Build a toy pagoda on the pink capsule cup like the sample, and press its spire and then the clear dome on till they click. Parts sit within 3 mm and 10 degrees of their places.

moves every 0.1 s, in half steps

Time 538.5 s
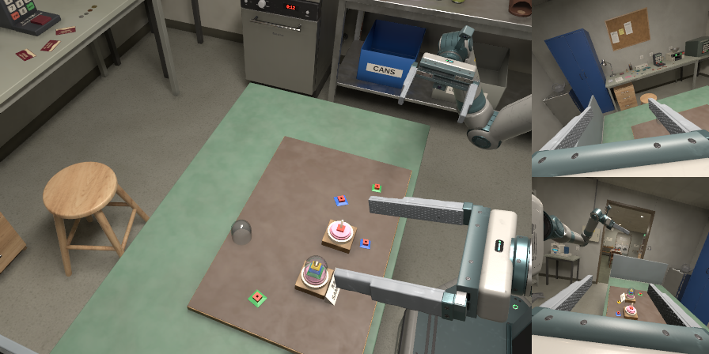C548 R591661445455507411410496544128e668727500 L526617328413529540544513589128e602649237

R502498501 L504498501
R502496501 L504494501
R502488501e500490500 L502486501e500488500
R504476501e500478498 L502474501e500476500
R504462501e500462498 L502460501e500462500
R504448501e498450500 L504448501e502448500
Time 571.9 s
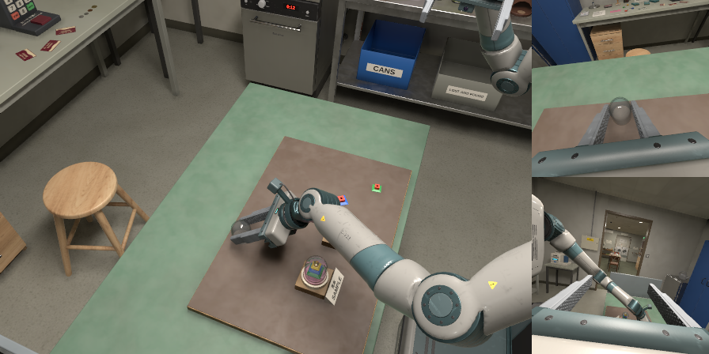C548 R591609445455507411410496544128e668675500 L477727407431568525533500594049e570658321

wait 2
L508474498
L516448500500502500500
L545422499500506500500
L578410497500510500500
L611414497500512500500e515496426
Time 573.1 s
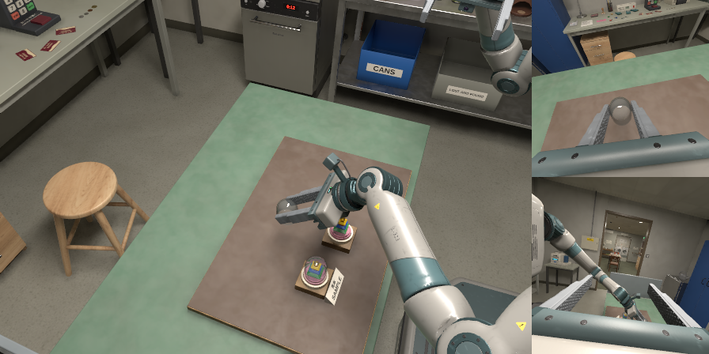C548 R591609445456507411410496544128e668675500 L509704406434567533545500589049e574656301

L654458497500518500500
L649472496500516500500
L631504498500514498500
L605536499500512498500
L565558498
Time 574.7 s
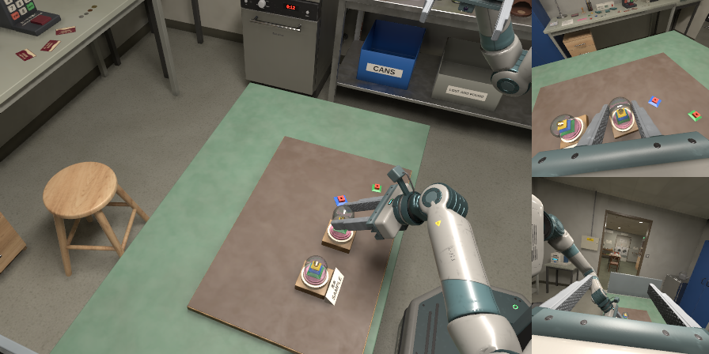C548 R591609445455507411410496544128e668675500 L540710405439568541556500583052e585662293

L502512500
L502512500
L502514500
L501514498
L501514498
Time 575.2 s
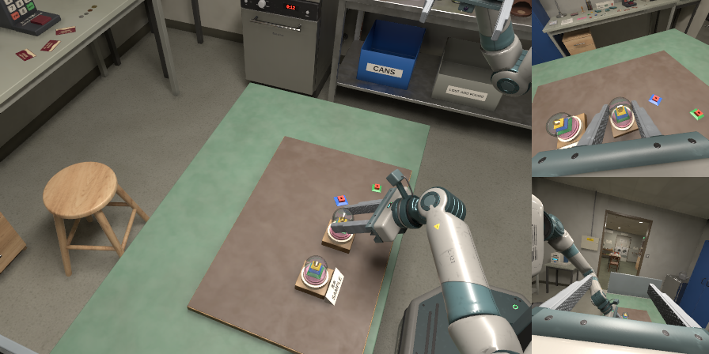C548 R591609445455507411410496544128e668675500 L540713405439568541556500583052e585663293

L502512500
L502512500
L502512500
L502514500
L502514500
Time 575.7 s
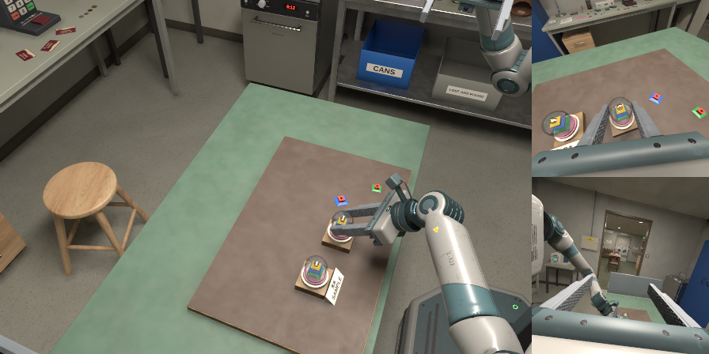C548 R591609445455507411410496544128e668675500 L540716405439568541556500583052e586663293

L502512500
hold
hold
hold
L501506498
L503512497
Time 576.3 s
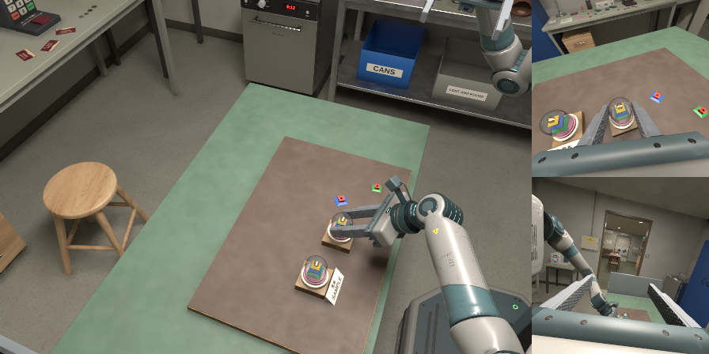C548 R591609445455507411410496544128e667675500 L540717405439567541556500583052e587664293

L503520497
L503526497
L505532497
L505536497
L505538497
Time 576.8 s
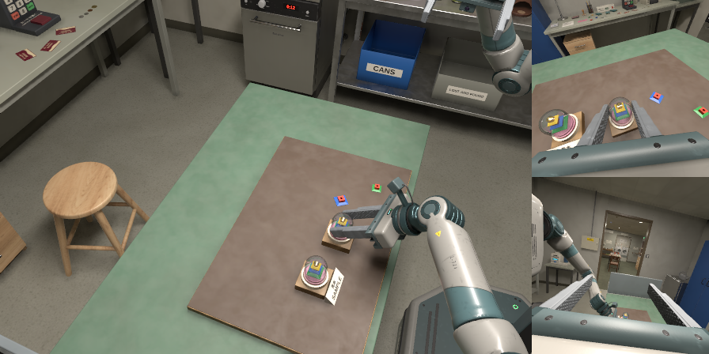C548 R592609445455507411410496544128e668675500 L540718405437565542556500583052e588664293

hold
hold
hold
L503518495
L501504498
L501500498
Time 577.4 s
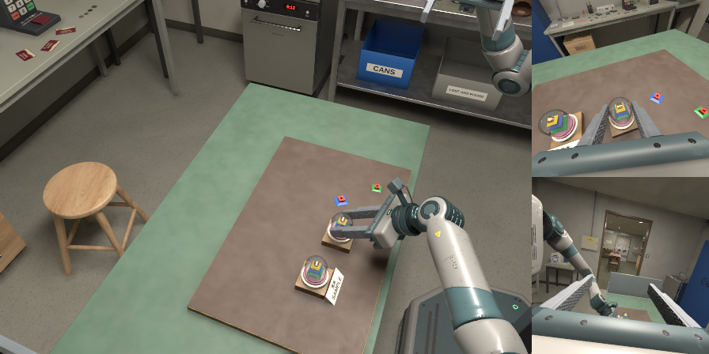C548 R592609445455507411410496544128e667675500 L540718406437565542556500583052e588664293

L501500498497500495513
hold
hold
hold
L502494500
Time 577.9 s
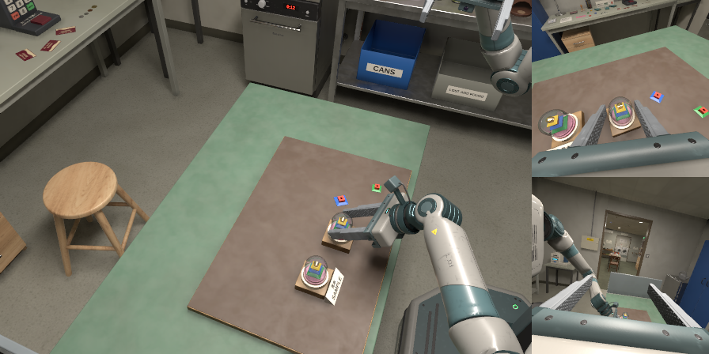C548 R591609445455507411410496544128e667675500 L540718405439568541556500583065e587664293

L503476497
L509450494500500500535e494490491
L524418482
L542396471
L560384458
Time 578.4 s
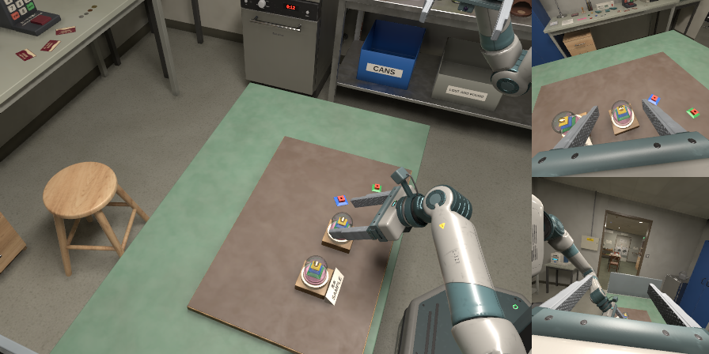C548 R591609445455507411410496544128e668675500 L541710404439568541556500583100e586661291

L569384454
L564402457
L551426467
L532454478
hold
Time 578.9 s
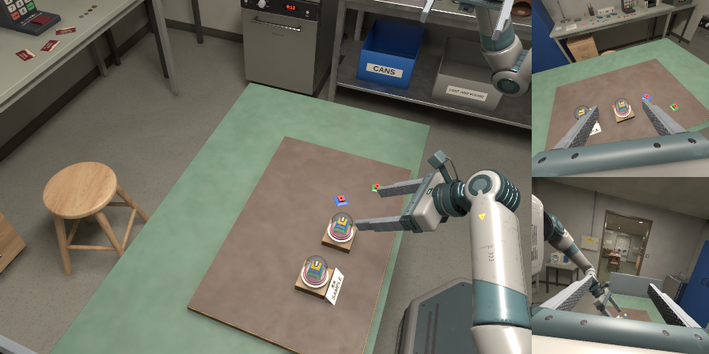C548 R591609445455507411410496544128e668675500 L553690396439568541556500583100e585658285

hold
hold
hold
hold
hold
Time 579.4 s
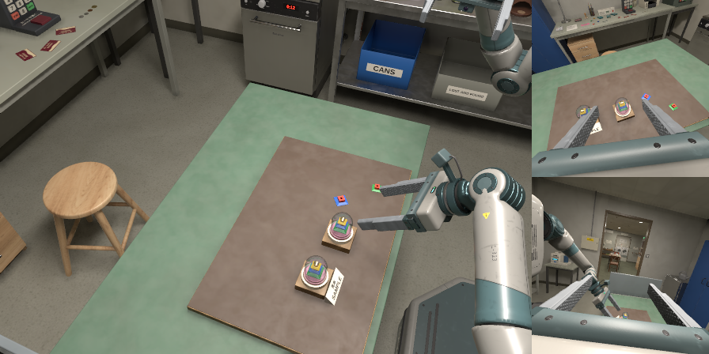C548 R591609445455507411410496544128e668675500 L554689396439568541556500583100e585657285

hold
hold
hold
hold
hold
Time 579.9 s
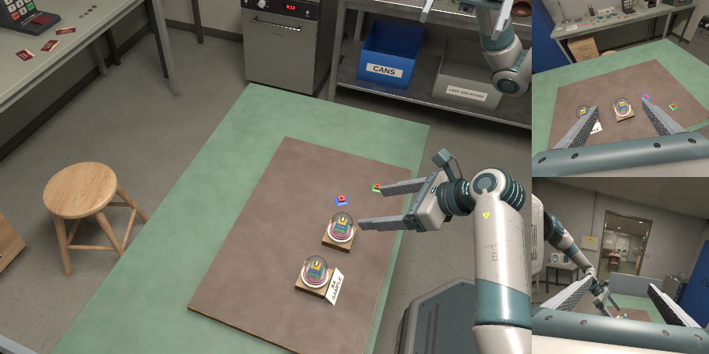C548 R591609445455507411410496544128e668675500 L554689396439568541556500583100e585657285

done
